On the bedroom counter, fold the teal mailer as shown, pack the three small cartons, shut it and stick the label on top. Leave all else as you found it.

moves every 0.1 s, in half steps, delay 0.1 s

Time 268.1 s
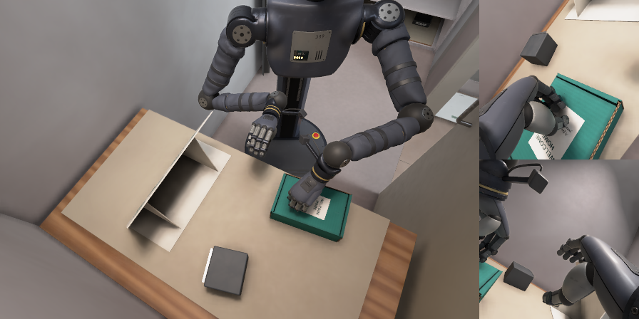C562 R504696357470547417484412456073t515502625i521591625m504591626r487591622l473592608e452722438 L533714325503600503578496563012t515467625i520440625m504439625r488439622l472437609e621678373

L503492500
L506474500t500503500i500495500m500496500r500496500l501497500
L523458499t500512500i500487500m500488500r500490500l500490500
L545454498t500514500i500486500m500486500r500490500l500486500
L568456495m500490500r500489500
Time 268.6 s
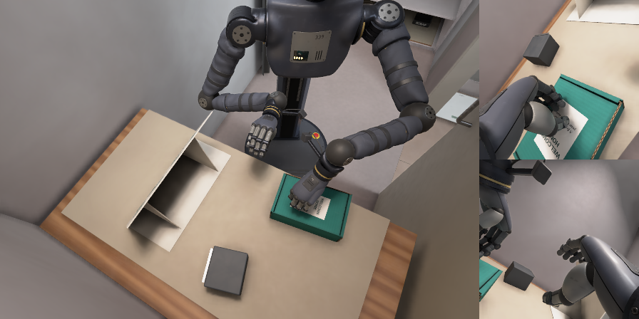C562 R504696357470547417484412456073t515502625i521591625m504591626r487591622l473592608e452722438 L536708325504600503578495563027t515473625i521432625m504432625r488433622l472431610e625675373

L583458493
L589458493
L585458494
L572464496
L556472495
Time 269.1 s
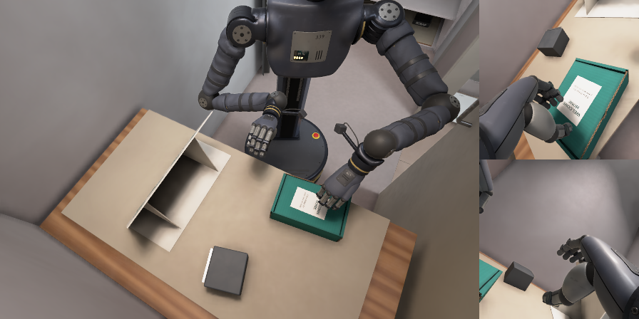C562 R504696357470547417484412456073t515502625i521591625m504591626r487591622l473592608e452722438 L558697323504600503578495563041t515481625i521425625m504425625r488424622l472422609e641670378

L531486496e520488508
Le509492503
L500500500
hold
hold
